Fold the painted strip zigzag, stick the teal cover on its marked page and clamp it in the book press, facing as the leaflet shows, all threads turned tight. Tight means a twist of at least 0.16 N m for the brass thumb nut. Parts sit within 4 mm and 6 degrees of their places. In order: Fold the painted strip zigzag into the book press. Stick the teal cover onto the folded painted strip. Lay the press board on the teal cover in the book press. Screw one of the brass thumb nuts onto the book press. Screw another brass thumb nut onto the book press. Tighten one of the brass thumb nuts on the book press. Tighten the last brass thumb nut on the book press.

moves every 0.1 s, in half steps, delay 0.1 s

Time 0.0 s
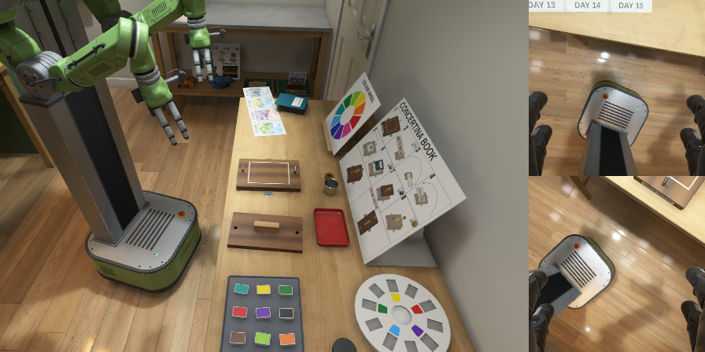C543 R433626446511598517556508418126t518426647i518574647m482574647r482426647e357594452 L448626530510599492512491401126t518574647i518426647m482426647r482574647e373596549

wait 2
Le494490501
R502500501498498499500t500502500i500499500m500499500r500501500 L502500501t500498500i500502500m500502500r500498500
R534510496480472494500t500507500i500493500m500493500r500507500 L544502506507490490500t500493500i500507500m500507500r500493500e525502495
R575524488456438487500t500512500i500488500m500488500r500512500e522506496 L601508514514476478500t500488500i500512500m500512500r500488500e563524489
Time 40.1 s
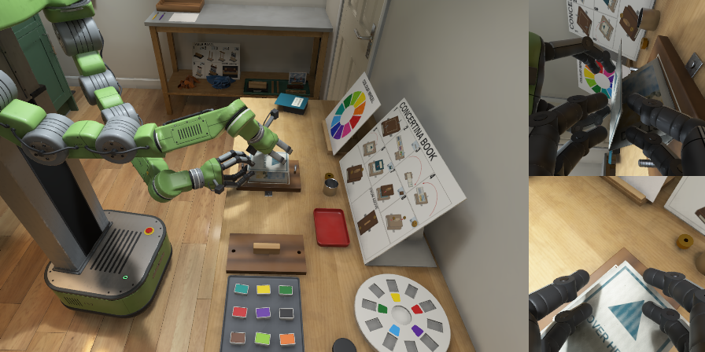C543 R511653452544576547573500432050t518467647i518533646m482533647r482467647e407622420 L487659439589507545500599486017t518517646i518484646m482483646r482517646e384642472

L453492505
L456494538
L460492567
L461492584
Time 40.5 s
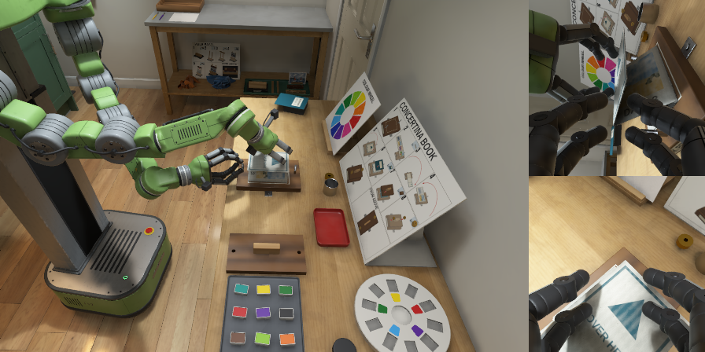C543 R511653452544576547573500432050t518467647i518533646m482533647r482467647e407622420 L478658445589507544499599486017t518517646i518484646m482483646r482517646e377648480

R498502503 L463492584
R496516507501500498500 L484496571497498498500
R491532511504500498500 L508500556491498499500
R488540511504500498500 L521500548490498501500
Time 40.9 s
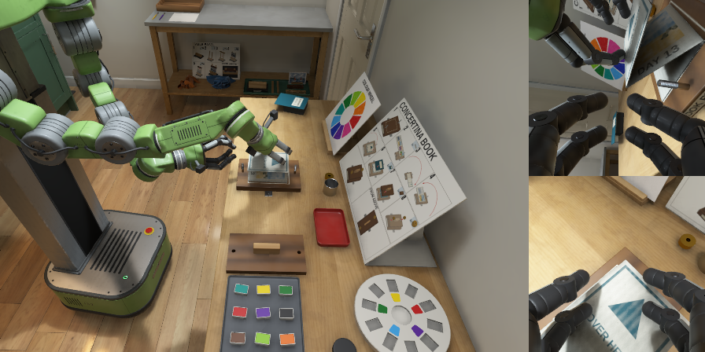C543 R510657453544575548573500432050t518467647i518533646m482533647r482467647e406624421 L475657460589508544499598483017t518517646i518484646m482483646r482517646e370652492

R488540511503500495500 L523502544490498501500
R488540511504500493500 L521502545488498499500
R486540510506500494500 L519500547488500499500e498496521
R487532506505500496500 L519500547488500499500
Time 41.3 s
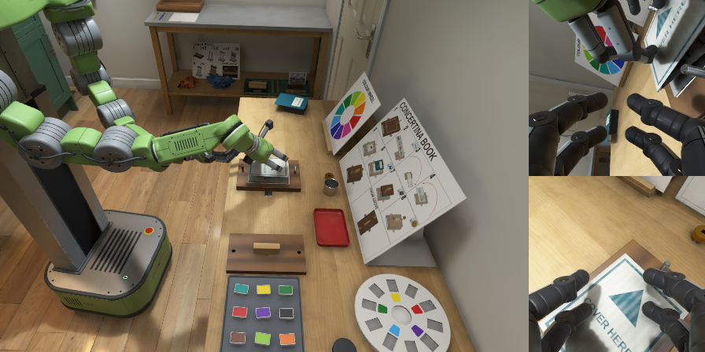C543 R508665455547572551573500432050t518467647i518533646m482533647r482467647e402632421 L480658470589512544499597475017t518517646i518484646m482483646r482517646e369652497

R491526503 L519500547488500499500
R492522502501500498500 L521500545488500499500
R494516501501500498500 L520500542490500501500
R496508499501500498500 L511500527493500500500
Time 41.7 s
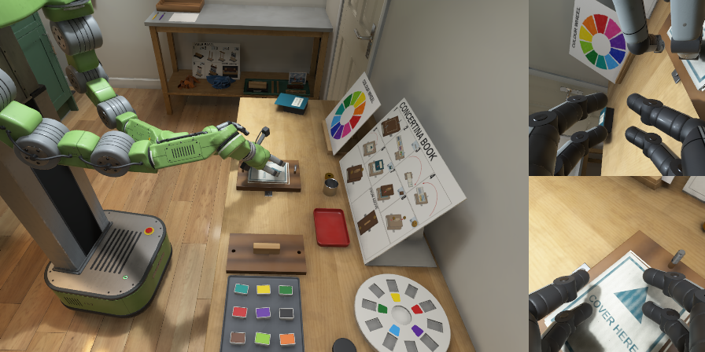C543 R507669456548571552573500432050t518467647i518533646m482533647r482467646e400635421 L485658479589516543499594467017t518517646i518484646m482483646r482517646e369652501

L502500511
R497508501
hold
hold
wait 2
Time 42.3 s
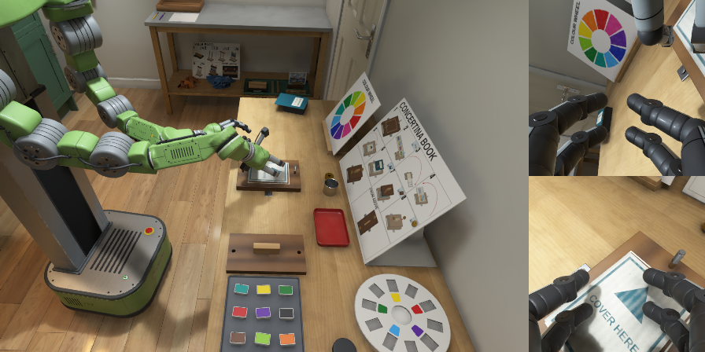C543 R507669456548570552573500432050t518467647i518533646m482533647r482467646e400635421 L485659480589516542499594466017t518517646i518484646m482483646r482517646e369652502

Rr500499501 L499500497
hold
hold
hold
Rm500499500r500498501 L502498530532516528500t500507500i500493500m500494500r500507500
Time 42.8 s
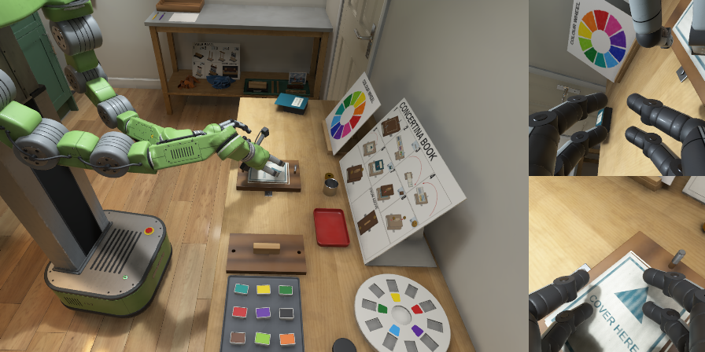C543 R507669456548570552573500432050t518467647i518533646m482533647r482468646e400635421 L485659480589516542499594466017t518517646i518484646m482483646r482517646e369652501

L506496557562532555500t500512500i500488500m500488500r500512500
R497506501 L507492569575540567500t500516500i500483500m500483500r500517500
L507492569575542567500t500517500i500482500m500482500r500518500
L508494568576542570500t500517500i500481500m500481500r500518500e511476512
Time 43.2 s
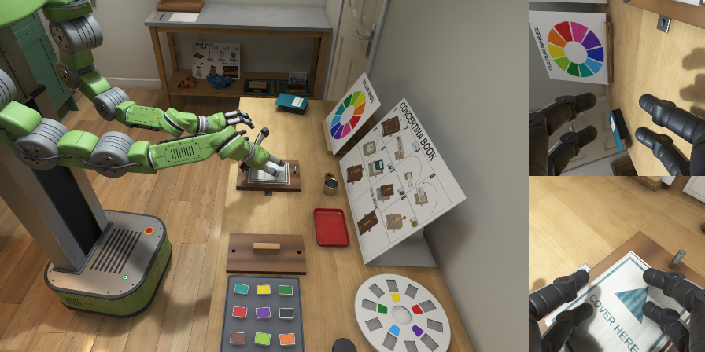C543 R507669456548570552573500432050t518467647i518533646m482533647r482468647e400635421 L486658492587537532456588517050t518533646i518468646m482467647r482533647e365646508

R498504499 L509494566576542570500t500518500i500481500m500481500r500518500e531488504
Re502502501 L510494564575548567500t500518500i500481500m500481500r500519500e540496501
L509494566572554565500t500518500i500482500m500482500r500519500e542486506
Rr500498500 L506496567563566561500t500515501i500482500m500482500r500519500e538482511
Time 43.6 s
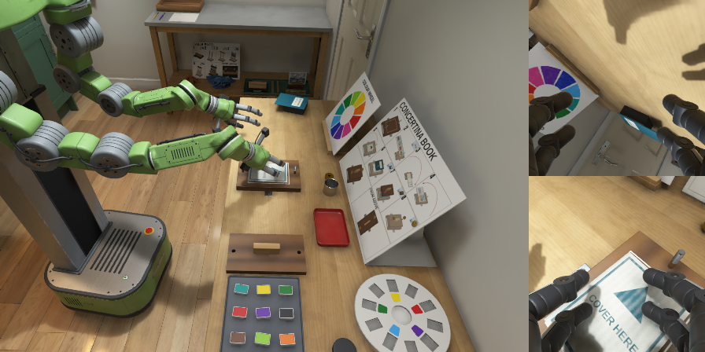C543 R507669456548570552573500432050t518467647i518533646m482532647r482467647e400635421 L488658506574559531441537572096t518557646i518444647m482444647r482556647e371644509

R496502502 L508494568555574558500t500514501i500482500m500482500r500518500e542482516
Rm500501500 L508496568552580556500t500512500m500487499r500512499e553478521
R497502501 L509496566550582558500
L509496566549582557500
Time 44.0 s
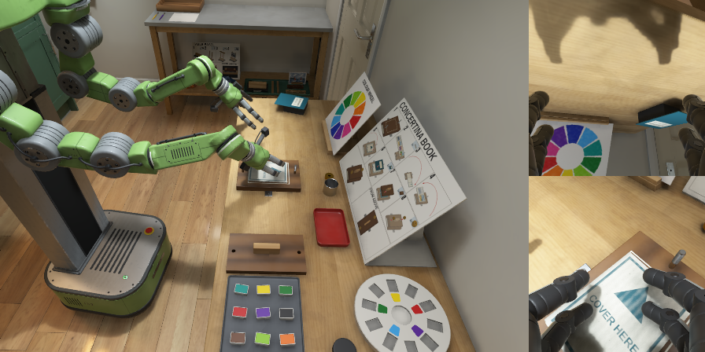C543 R507669456548571552573500432050t518467647i518533646m482533647r482467646e400635421 L490658520559578519486486598126t518573647i518426647m482426647r482573647e381639514

R498500499 L509496566547582555500r500501500
L507496565542588549500
L509494566531594544500
R497498501 L508496568519600539500
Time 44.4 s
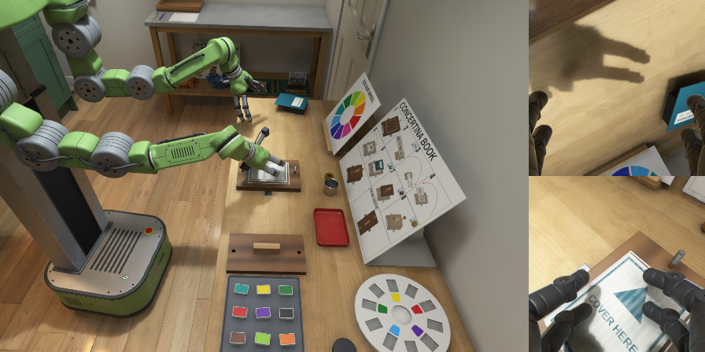C543 R507669456548571552573500432050t518467647i518533646m482533647r482467646e400635421 L491658533538591513554467577126t518574647i518426647m482426646r482574646e395629520

L508496568514602536500
R496496502500502500500 L508496568510602536500
R496496502r500499501 L509496566510602536500
R496494502500502500500 L509494566510604536500
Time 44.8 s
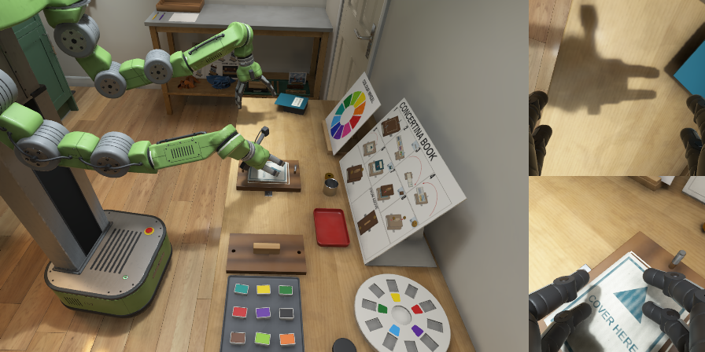C543 R506669456549571551573500431050t518467647i518533646m482533647r482465647e399635421 L493659547516599499597484516126t518574647i518426647m482426646r482574647e410618530

R498494503500504500500r500501500 L509494559509596533500
L504492537507562519500
hold
hold
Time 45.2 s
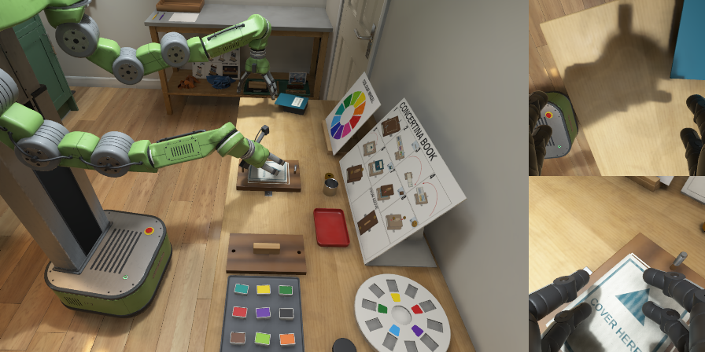C543 R507669457549571550571500430050t518467647i518533646m482533647r482466647e399636422 L494658556499600499595500469126t518574647i518426647m482426646r482574647e420609536

R495496497r500501500
hold
L498498499
hold
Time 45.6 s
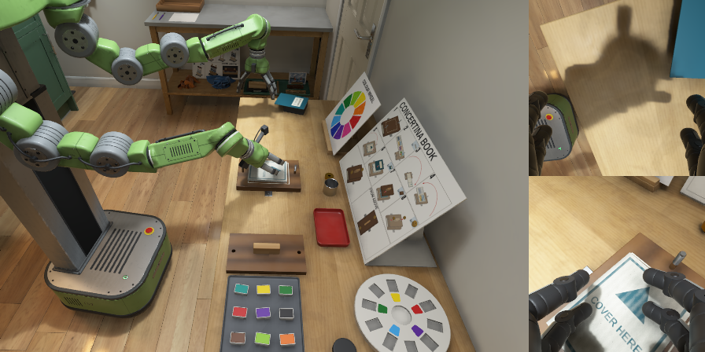C543 R506669457549571550571500430050t518467647i518533646m482533647r482467647e399636421 L494658556500600500595500470126t518574647i518426647m482426646r482574647e420609535

R498500496
hold
hold
hold
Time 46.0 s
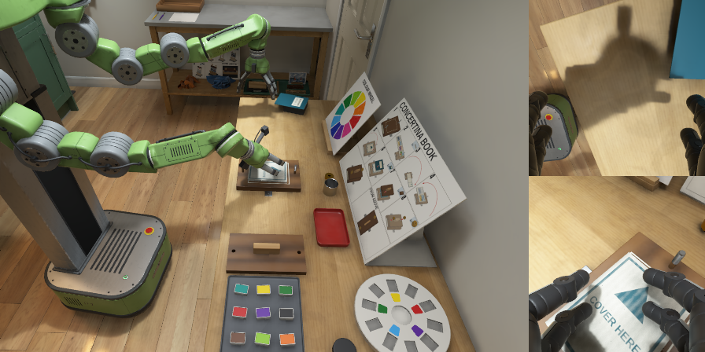C543 R506669457549571550571500430050t518467647i518533646m482533647r482467647e399636421 L494658556500600500595499470126t518574647i518426647m482426646r482574647e420609536

hold
R496498499 B501501500
R492498497 B503501500
R488498497 B504502499
R486500496 B505503499
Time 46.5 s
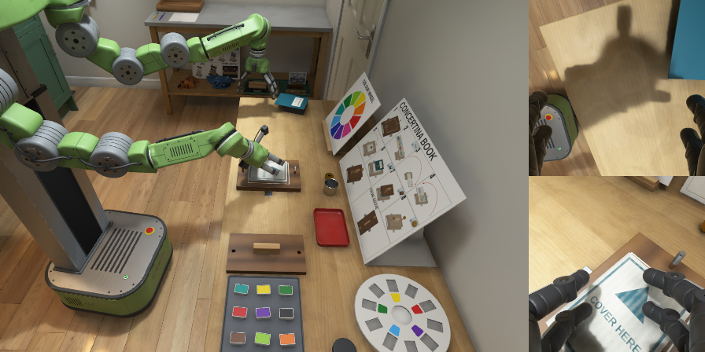C543 R506669457550571550571500430050t518467647i518533646m482533647r482467647e399636421 L495658556500600500595499470126t518574647i518426647m482426646r482574647e421609536

R484500494 B507504499
R482498495 B508505499
R478498493500498500500 B509506499
R476500493 B510506499
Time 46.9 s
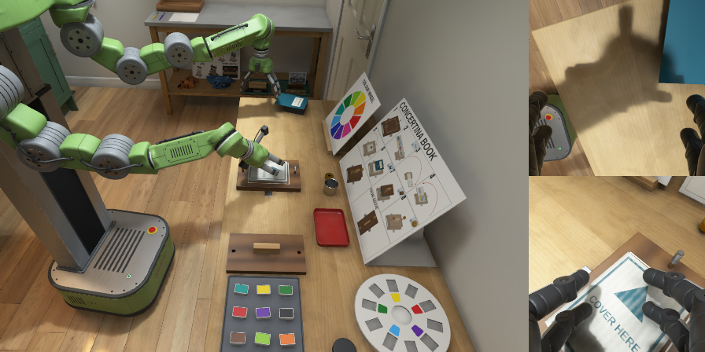C543 R506669456549571550571500430050t518467647i518533646m482533647r482467647e399639422 L498658557500600500595500470126t518574647i518426647m482426646r482574647e424609537

R473496494 B511506499
R472500491 B512507499
R471500490 B513508498
R469498492 B514508498
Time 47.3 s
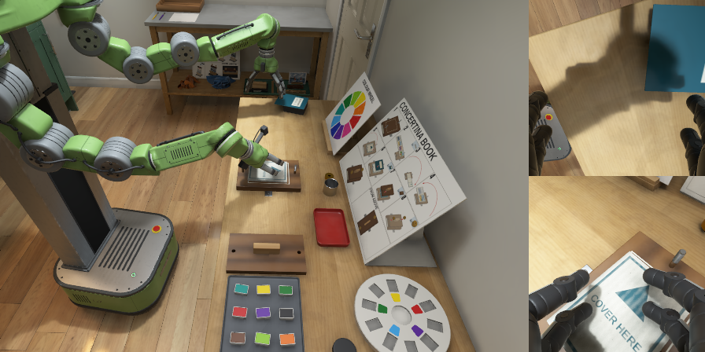C543 R506668456550571550571500430050t518467647i518533646m482533647r482467647e399642423 L504658558500600500595499469126t518574647i518426647m482426646r482574647e430609539

R468500491500498500500 B514508498
R468498491 B515508499
R466500489 B515509499
R468500491 B515509498
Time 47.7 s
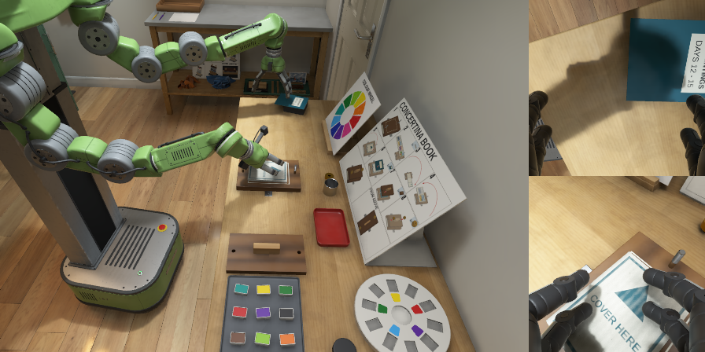C543 R506669456550571550571500430050t518467647i518533646m482533647r482467647e400645425 L511658560500600500595499469126t518574647i518426647m482426646r482574647e437609541

R467500492e481518497 Le503498499 B515509498
R467498492502498501500 B515509498
R468498491 B514509499
R468498491 B514508498
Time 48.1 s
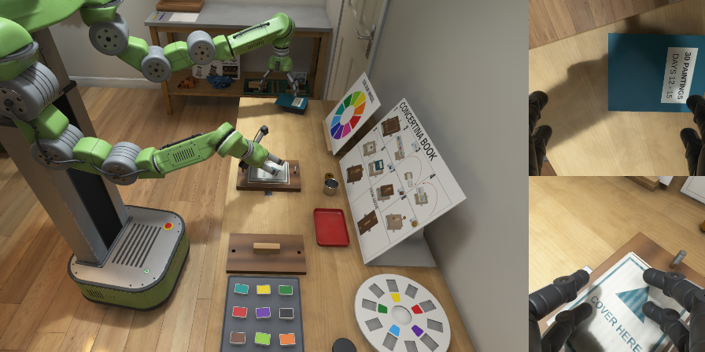C543 R506669457549571551571500430050t518467647i518533646m482533647r482467647e401648426 L518658562500600500595499468126t518574647i518426647m482426646r482574647e444609543

R468498491 B514508498
R471500490 B513507498
R474500492500498500500 B512507499
R474500492 B511507499
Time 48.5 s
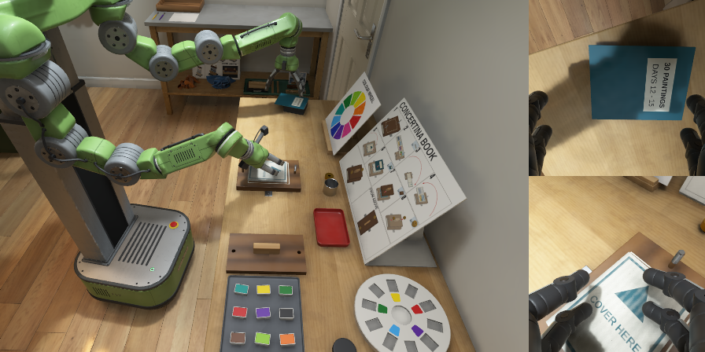C543 R506669457550571551571500430050t518467647i518533646m482533647r482467647e402650428 L524658563500600500595500468126t518574647i518426647m482426646r482574647e450609545

R476498493 B511506499
R479498496 B509505499
R480500494 B508505499
R483498493 B507504499
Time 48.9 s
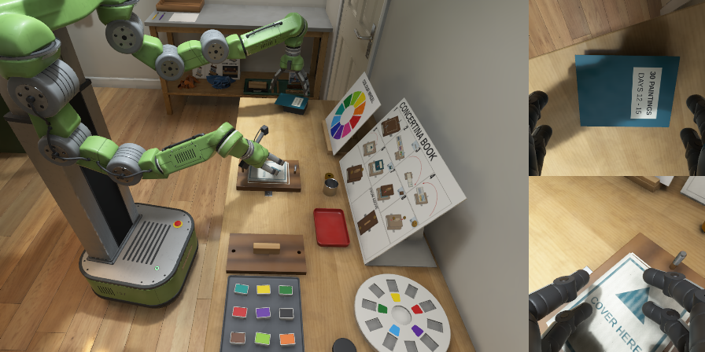C543 R506669457549571551571500430050t518467647i518533646m482533647r482467647e403651429 L529658565500600500595500468126t518574647i518426647m482426646r482574647e455609546

R486498496 B506503499
R491500496 B504502500
R492500497 B503502500
hold
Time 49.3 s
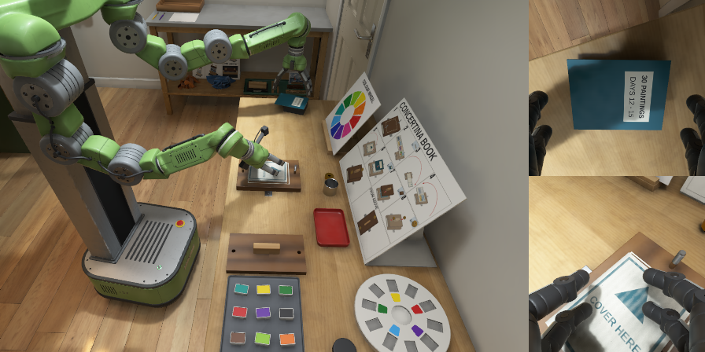C543 R506669457549571551571500430050t518467647i518533646m482533647r482467647e403652430 L531658565500600500595500467126t518574647i518426647m482426646r482574647e457609547

hold
hold
hold
Lt500503499i500497499m500497499r500503499
